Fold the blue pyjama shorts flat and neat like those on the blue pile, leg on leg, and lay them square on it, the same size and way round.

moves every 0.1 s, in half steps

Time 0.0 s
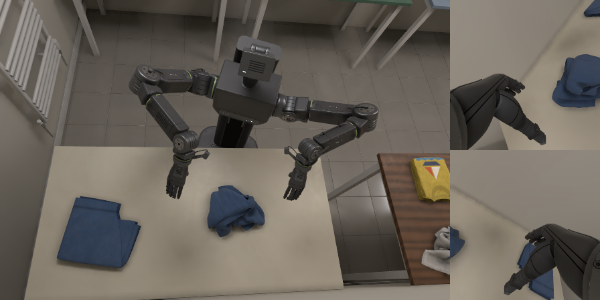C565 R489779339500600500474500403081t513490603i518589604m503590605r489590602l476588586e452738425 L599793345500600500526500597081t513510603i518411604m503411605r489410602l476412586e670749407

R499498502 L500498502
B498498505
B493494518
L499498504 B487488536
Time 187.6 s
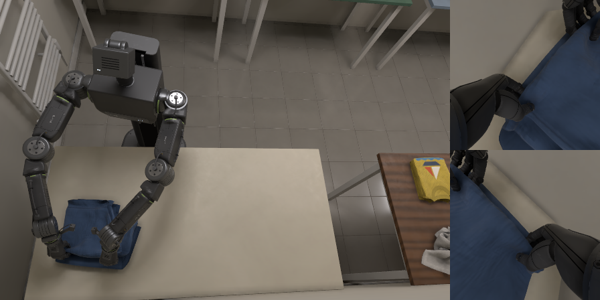C565 R374850288504597522505522403004t517536602i520554606m504552605r489550603l477549591e352788373 L417850283501597522529478593004t517465603i521447606m504450605r489453603l477454592e468786354

hold
hold
R500500502
hold
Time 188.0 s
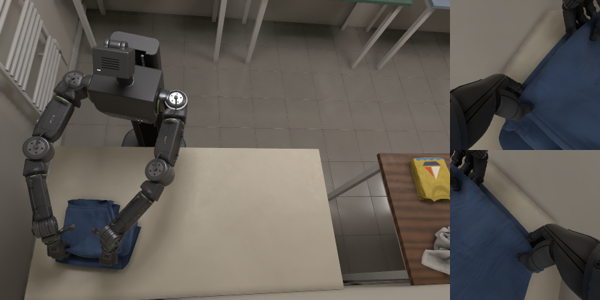C565 R374850288504597522505522403004t517536602i520554606m504552605r489550603l477549591e352788373 L417850283501597522529478593004t517465603i521447606m504450605r489453603l477454592e468786353

R500500500t500522488i497483493m500493497 L500500500t499476487i496518492m500508496r501502499l500499500
R501500496496500499500t498510496i497489497m500495499r500499499l500502501 L501500496496500501500t497488495i497512496m500505498r501500499l500497500
R500498492494500499500t496491501i497500499m500503500r500506500l500508501 L501498494494500501500t496506501i498501499m500497500r501493499l500494500
R500498490492500500500t496484502i498505500m500507500r500508500l500509501 L500498492493500504500t496514502i500495500m500492500r500492499l501491500
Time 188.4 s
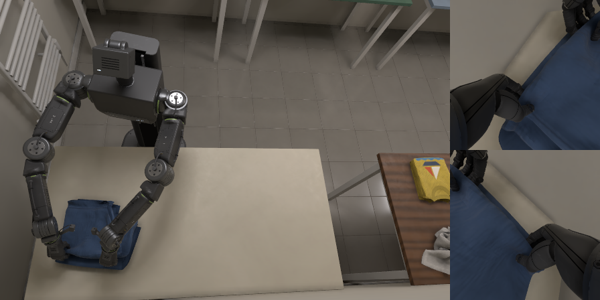C565 R374850287504598520505520402009t515532603i518554605m504553605r489553603l476553592e352788373 L417850282501598521529480593008t516468603i518447606m503449606r490450603l477450592e468787354

R500498490490500500500t496486502i499503500m500505500r501507499l500506500 L500496492491500504500t496512501i500498499m500495499r500492499l500493500
R498498492490500500500t496486501i500506500m499506500r501506499l500506500 L500498492491500504500t496512501i500495500m500494500r500494500l500493500
R499496494490500500500t497490500l500505499 L501496494490500502500t497508500i500498499m500498500l500494500
R499494494490500500500t498486499i500508500m500508500r500508500l501510499 L501496494490500502500t497512500i500493500m500493501r500492500l500491500
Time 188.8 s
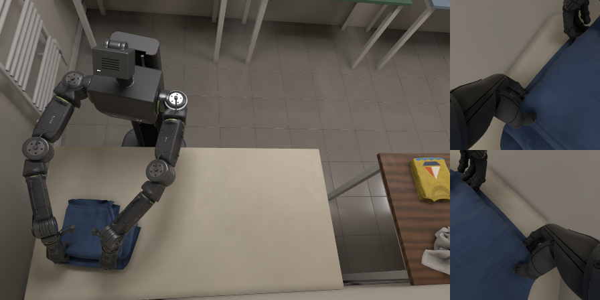C565 R374850285504599515505515401031t512516604i518560605m503560605r490560602l476561592e351789373 L417850279499599516530485594026t512481605i518442605m503442605r490443602l477442592e469786353

R499496494492500500500t499483499i500511500m500511500r500511500l501512500 L501496496492500502500t498517499i500489500m500489500r500490500l500487500
Rt500486499i500509500 L501498498t499517498i500489500m500488500r500490500l500488500
Rt501497500l500505500 Lr500492500
Rt501504501 Lt501500500
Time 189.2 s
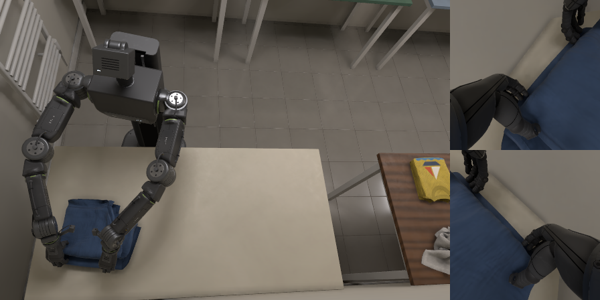C565 R373850284504599513505512401054t512503604i518570605m503570605r490570602l477572592e351789373 L417850278498599513530488595055t511498603i518431605m503430605r490431602l477428592e470786353

Rt501506501 Lt502494501
hold
Rt501503500
hold
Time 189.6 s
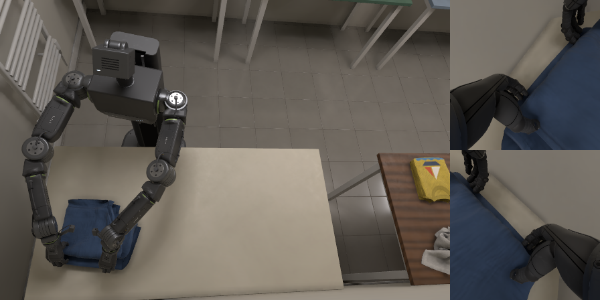C565 R373850284504599512505512401049t512508605i518570605m503570605r490570602l477572592e351789373 L417850278498599513530488595049t513492604i518431605m503430605r489430602l477428592e470786353

hold
R503498505 L503498505
hold
hold
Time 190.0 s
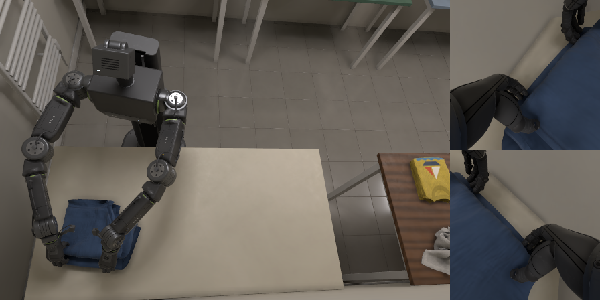C565 R374850284504599512505512401049t513509604i518570605m503570605r490570602l477572592e351789373 L417850279498599513530488595049t513492604i518431605m503430605r489430602l477428592e470786353

hold
L501498504
R501496506498500499500 L501496504498500500500
R501494506496500499500t500503500i500497500m500497500r500497500l500498500 L501494506496500501500t500496500i500503500m500503500r500503500l500501500
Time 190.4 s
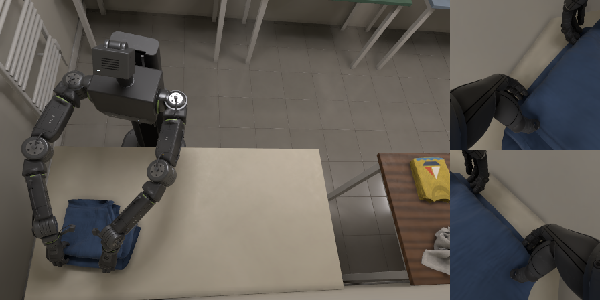C565 R374850284504599512505512401049t513509604i518570605m503570605r490570602l477572592e351789373 L417850278498599513530488595049t513492604i518431605m503430605r489430602l477428592e470786353

R500492508t500505500m500499500r500494500l500494500 L502492508494500501500t500494500m500501500r500506500l500506500
R502492508494500499500t501514499i500493500m500496500 L502492508494500501500t501485499i499507500m500504500
Rt500504500i500496500m500496500l500497500 L502494508t500496500i500504500m500504500l500502499
R501496506t500506500i500496500m500497500r500496500l500496500 L502496508496500501500t500494500i500504500m500503500r500504500l500504500
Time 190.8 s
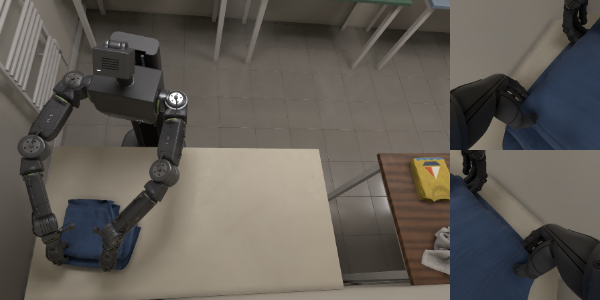C565 R374849284505599509505509401035t513517604i518564605m503566605r490564602l477566592e348788374 L417849279498599510530491595035t513482604i518437605m503434605r489436602l477433592e473785353

R502498508498500500500t501514497i500491499m500493499r500494500l500495500 Lt500486497i500509499m500506499r500506500l500506500
Rt499503500i500495500m500496500r500496500l500496500 Lt499497500i500504500m500504500r500505500l500504500
R500498508498500500500t499501500i500496500m500495500r500496500l500496500 L501498506i500504500m500505500r500504500l500504500e499498502
Rt499499501i500496500m500496500r500496500l500495500 L502498508499500502500t500502502i500503501m500504501r500504500l500504500e502496500
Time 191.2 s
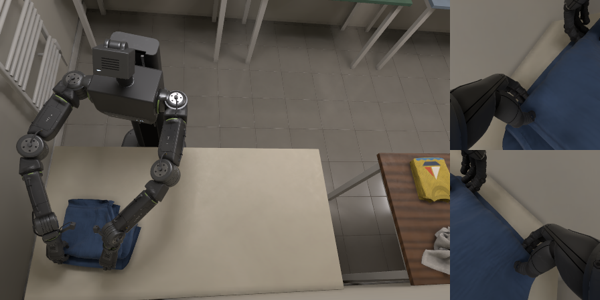C565 R374849285505600508505508400025t513522604i518559605m503561605r490560602l477561592e346787375 L417849279498600509530492595024t513477604i518442605m503438605r490441602l477438592e474784353

R500498508m500495500 Lt500499501m500505500r500504500l500505500e500492500
R502498508498500500500t500503500i500495500m500495500r500496500l500495500e500494500 L502498508i500505500m500505500r500505500l500505500
Rt500504500i500496500m500496500r500496500l500496500 L504498507t500496500i500505500m500506500r500504500l500505500
R502498508i500495500m500496500r500496500l500495500 L502498508498500500500t500496500i500506500m500505500r500505500l500505500
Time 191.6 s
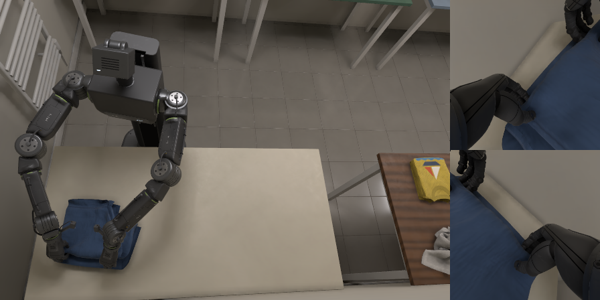C565 R374849286505600507505507400018t513524604i518554605m503555605r490554602l477555592e345786375 L417849280497600508530493595017t513476605i518447606m503445606r490447602l477445592e475782353

Rt500503500i500495500m500495500r500496500l500495500 L502500508t500495500i500505500m500505500r500505500l500505500
R502500508498500499500t500504500i500495500r500496500l500495500 L502498508t500495500i500507500m500506500r500505500l500506500
R502500508t500505500i500494500m500495500r500496500l500495500 L502500508t500494500i500508499m500506500r500505500l500506500
R502498508i500493500m500495500r500496500l500494500 L502498508498500500500t500493499i500509499m500506499r500505500l500506500
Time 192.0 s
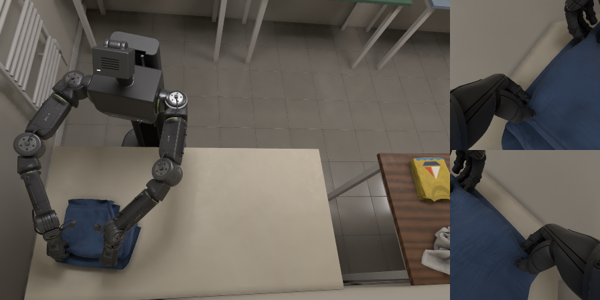C565 R374849286505600506505506400012t513526605i518550606m503550605r490550602l477549592e344786376 L417849281496600508530494595010t513473606i518451607m503451606r489452602l476452592e476781353

R500498508498500500500t500506499i500493499m500495500r500496500l500494500 L502500508t500492499i500509498m500506499r500506500l500506500
R502498508t500507500i500491499m500495500r500495500l500494500 L502498510t500497499i500504499m500506500r500506500l500506500
R502500510i500491498m500494500r500495500l500494500 Lm500506500r500506499l501506500
Rt499503499i499496499m500494500r500495500 L502498510498500500500m500507500r500506499
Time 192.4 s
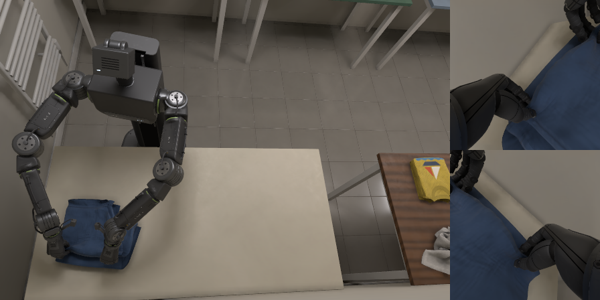C565 R374849287505600506505505400008t513526606i519546607m503547606r490546602l476543592e343785376 L417849282496600507530494595008t514475606i518453607m503455606r489457603l476458592e477780353

Rm500493499r500495500 Lt499490497i499506498m501503498
Rt499504498i499498499m500492499r500495500 Lt501477492i498513495m501505496
Rt501522494i499490496m501496497r500495500 Lt502466485i498519492m501508494
Rt503534487i499484493m501494495 Lt503462481i498522490m501510494
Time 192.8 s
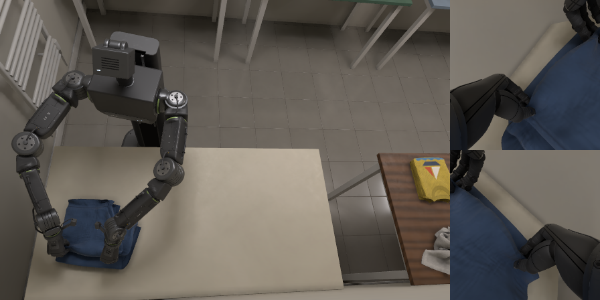C565 R374849287505600506505506400005t513524606i517542605m503542606r490540603l476540592e343785376 L417849282496600506530495595003t514471605i517454606m503457605r489460603l477460592e478780353

Rt504543479i498480490m502492494 Lt503464481
hold
Lm500511494
hold
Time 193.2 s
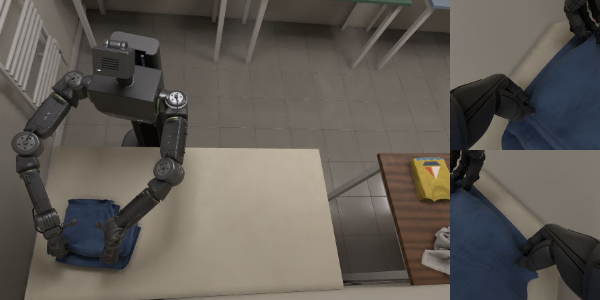C565 R374849287505600506505506400003t514527606i518544606m507543605r489541604l476540592e343785376 L417849282496600506530495595002t515470605i518454607m505457606r489460603l477460592e478780353

hold
R501498504
R501492504 L502494501
R501488504 L502488501
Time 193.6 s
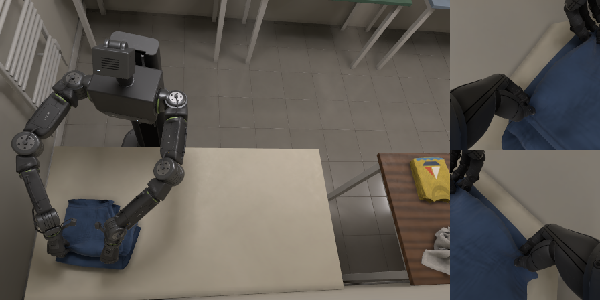C565 R374848288505600506505506400003t514527606i518544606m507543605r489541604l476540592e343785376 L417848282496600506530495595002t515470605i518454607m505457606r489460603l477460592e478780353

R500486502 L502484501
R502486500 L502486500
R503490495 L503490497
R505492488 L506494490
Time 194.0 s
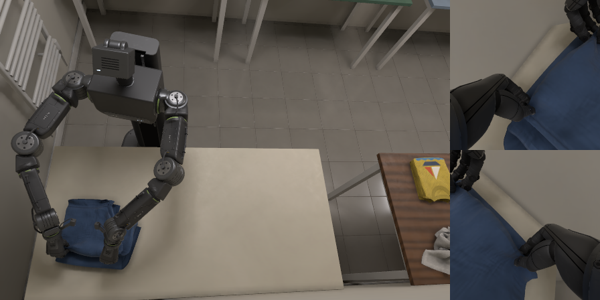C565 R374847287505600506505506400003t514527606i518544606m507543606r489541604l476540592e343784376 L417846282496600506530495595002t515470605i518454607m505457606r489460603l477460592e478779353

R506496482 L509498486
R507498478 L510498481
R507498478498500500500 L510498481
R507498480 L508498482
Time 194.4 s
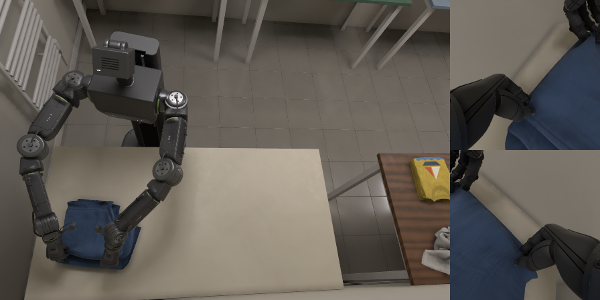C565 R375846283505600506505506400003t514527606i518544606m507543606r489541604l476540592e348786374 L419846278496600506530495595002t515470605i518454607m505457606r489460603l477460592e476781353

R505498486
hold
hold
hold
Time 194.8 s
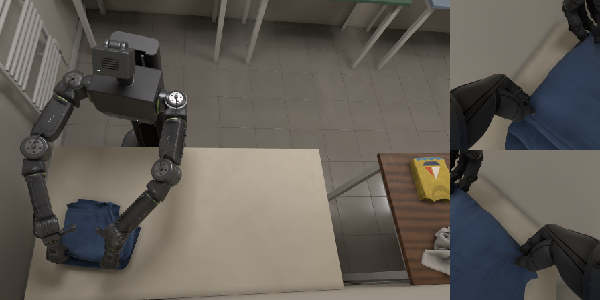C565 R376846281505600505505505400003t514527606i518544606m507543606r489541604l476540592e350787373 L419847277496600506530495595002t515470605i518454606m505457606r489460603l477460592e475782353

hold
L502498501
hold
L502498500
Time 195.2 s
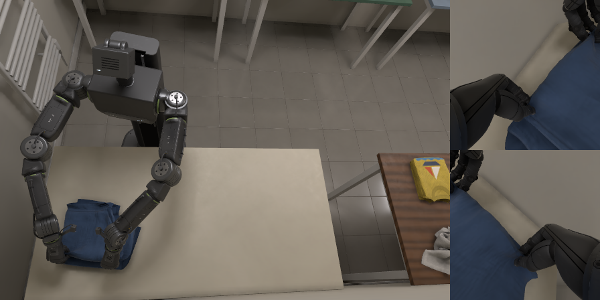C565 R376846281505600505505505400003t514527606i518544606m507543606r489541604l476540592e350787373 L419847277496600506530495595002t515470605i518454607m505457606r489460603l477460592e475782353

R500498502498500500500 L502498500498500500500
R502500500 L501498498
R500500500496500499500 L501500496496500501500
R501500498496500499500 L501500496496500501500
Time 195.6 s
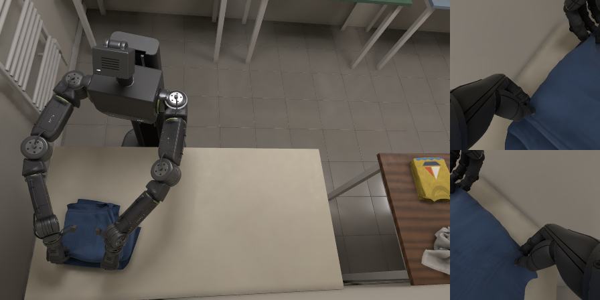C565 R376847281505600504505504400003t514527606i518544606m507543606r489541604l476540592e351787373 L419847276496600505530496595002t515470605i518454607m505457606r489460603l477460592e475783353

R500500498494500499500 L499500496494500501500
L499500496
R500502500496500501500 L501500496496500501500
R500502500496500501500 L501500496496500501500
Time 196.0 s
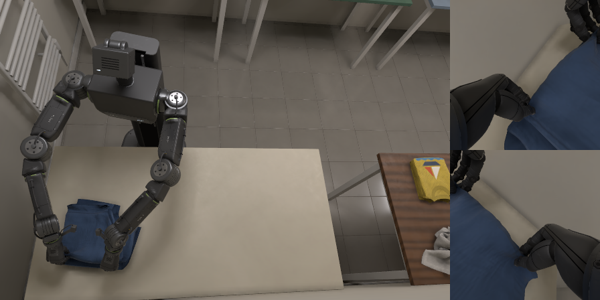C565 R376847280505600502505501400003t514527606i518544606m507543606r489541604l476540592e350787373 L419847274495600503530499595002t515470605i518454607m505457606r489460603l477460592e474783353

L501500498
L500500500
hold
R500498502
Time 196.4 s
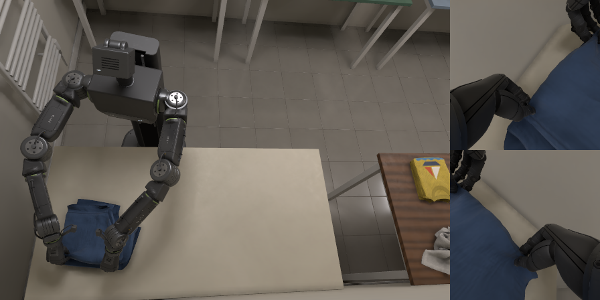C565 R376847280505600501505501400003t514527606i518544606m507543606r489541604l476540592e350788373 L419847274495600502530500595002t515470605i518454607m505457606r489460603l477460592e474784353

hold
hold
hold
hold
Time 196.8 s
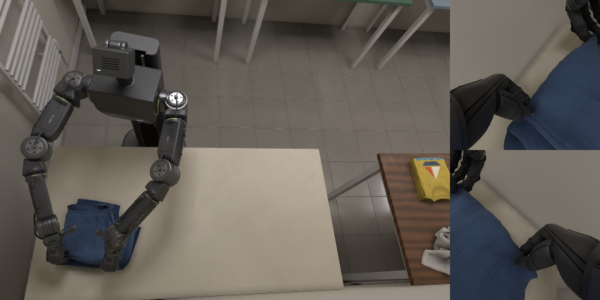C565 R376847280505600501505501400003t514527606i518544606m507543606r489541604l476540592e350788373 L419847274495600502530500595002t515470605i518454607m505457606r489460603l477460592e474784353

R500498502t503536482i497481491m497491495r500498499l500501500 L502498500t502467484i498520491m499510495r501501499l499499500
R500498500t501525490i498489495m497495497r500501499l500504500 Lt500478491i499512495m499505497r501498499l500497500
R500498498t499507497i499502499m497504499r501504498l499512501 L501498498t498496498i500498499m498496499r501492500l499491500
R501498498t499505499m499502500r501507500l501505500 L501496498t497498499i500499499m498497499r500494500l500493500
